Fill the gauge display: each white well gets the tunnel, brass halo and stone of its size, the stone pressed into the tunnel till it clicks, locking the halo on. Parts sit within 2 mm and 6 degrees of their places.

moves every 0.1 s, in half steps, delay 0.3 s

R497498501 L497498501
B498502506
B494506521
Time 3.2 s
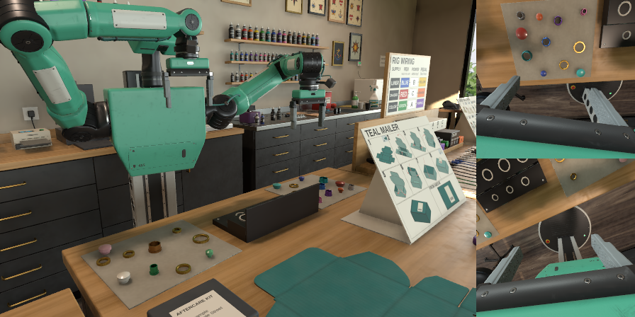C514 R466520480500600499410500455110e387472431 L561544531500600501410500456110e552490623

B488510539
B483513552
B481515557
B483514554
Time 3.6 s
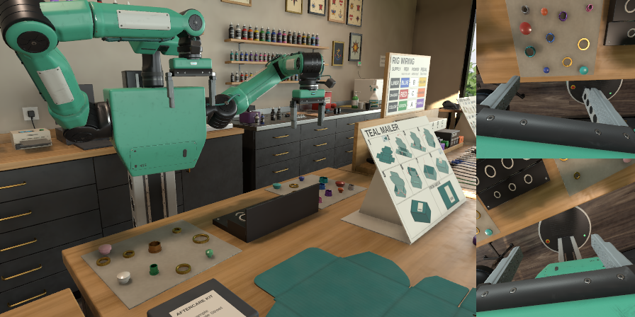C514 R471521485500600500413500450110e395472433 L563544542500600501413501451110e548490634

B488511542
B494505522
hold
hold
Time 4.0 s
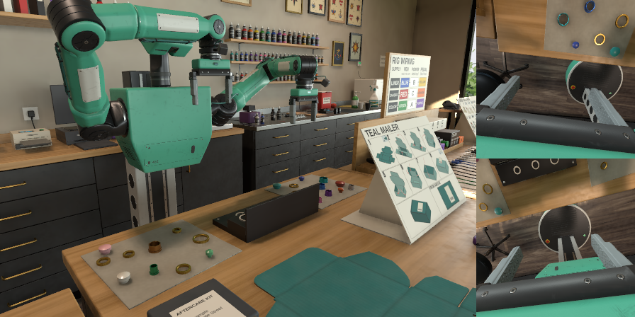C514 R483520505500600499422499438110e415472439 L565544574500600500421500438110e537490661

hold
hold
R498498508
hold
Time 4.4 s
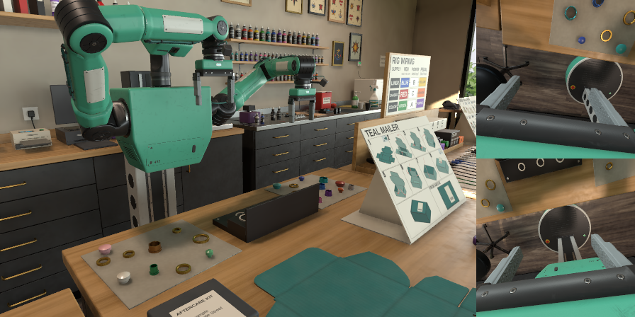C514 R483520504500600500422500437110e416472439 L564544575500600501422501437110e536490662

hold
hold
hold
hold
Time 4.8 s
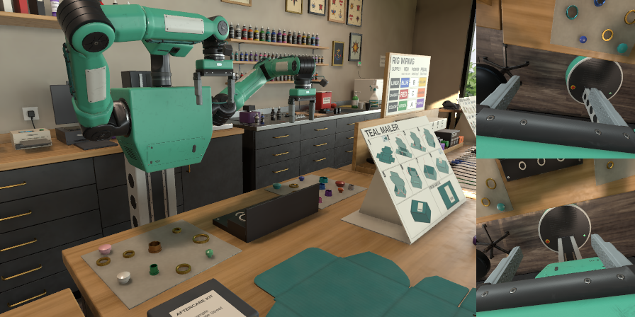C514 R483520505500600499422499437110e416472439 L565544575500600501422500437110e536490663

hold
L497500501
L498504499499498502500e510516503
L498510499496496503500e515532506
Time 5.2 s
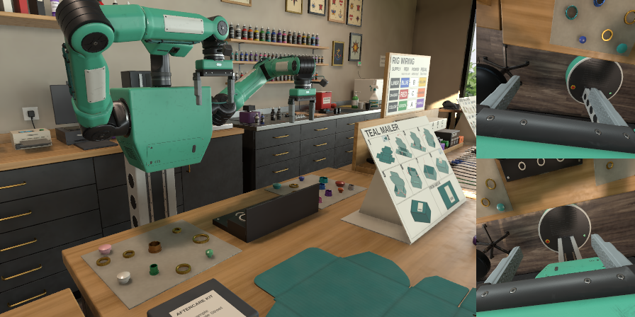C514 R483520505500600499422499437110e416472439 L565544575500600501422500437110e536490663

L501516498494494506500e520544509
L501520498493492508500e524552506
L500526491493492508500e532566504
L498530483493492508500e540578497
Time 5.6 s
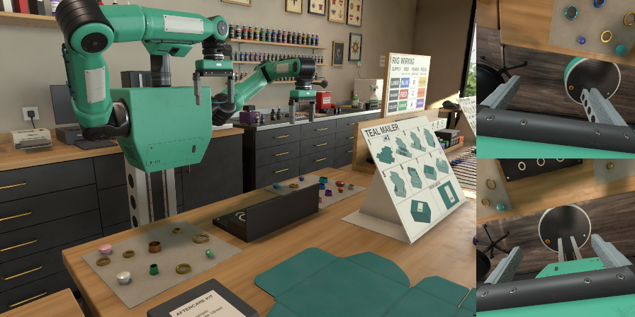C514 R483520504500600499422500437110e416472439 L565547575498600498424497435110e538496664

L497532476493494508500e545582489
L496532466495494509500e551582478
L492532457495496509500e555582467
L491530447496500507500e559580455
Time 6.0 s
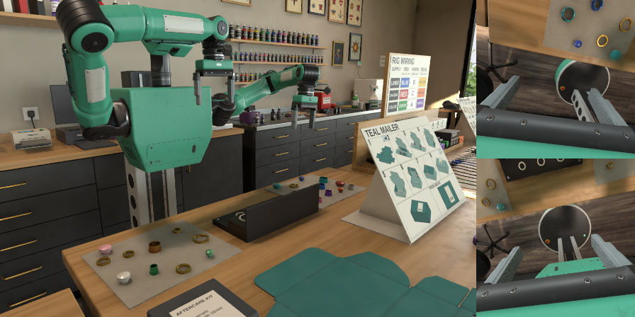C514 R483520504500600499422499437110e416472439 L566553572492599493428489431110e545511664

L487522440500502504500e562570443
L486518435
Re502500501 L483512431503504499500e559548423
L480504429504506497500e556536419
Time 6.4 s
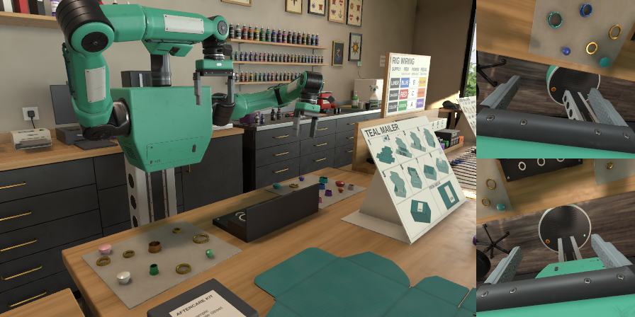C514 R483520504500600499422499437110e416472439 L565559561486599491429484431110e557527655

L479496431504506493500e553520413
L480496436505506491500e545510420
L481490444506506490500e538498423
L482486451506504490500e532492431
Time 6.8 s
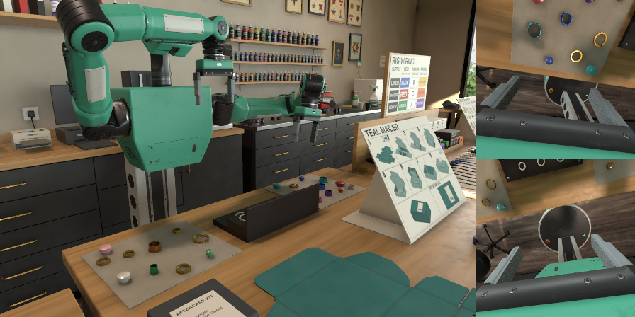C514 R483520504500600499422499437110e416471439 L562561547488599494427487433110e569534638

L484486459504504489500e524486436
L487488465504504489500e520488447
L489490475503502490500e514490458
Re502500501 L491492483e508492473
